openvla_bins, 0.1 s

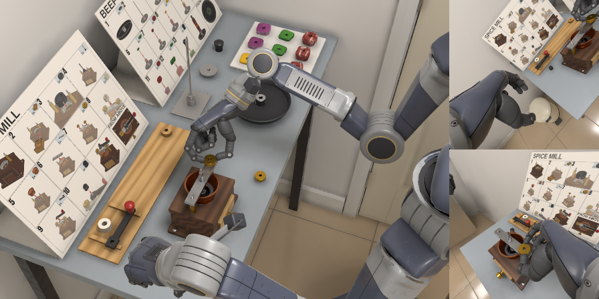R -30 29 1259, 2 98 18, -100 2 -1, 11, tips 14 29 106, 18 66 110, 6 45 63, -10 42 56, -22 42 51. L -104 220 1004, 1 64 77, 74 51 -43, 52, tips 15 -13 124, 23 -80 126, 6 -80 125, -10 -40 66, -22 -39 60. Base. Camera 1127, -1 -64 -77

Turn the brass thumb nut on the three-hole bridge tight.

128 128 128 128 128 128 0 128 128 128 128 128 128 128 128 128 128 128 128 128 128 128 128 128 128 128 128 128 139 128 128 128 128 128 128 128 128 128 128 128 128 128 128 128 128 128 128
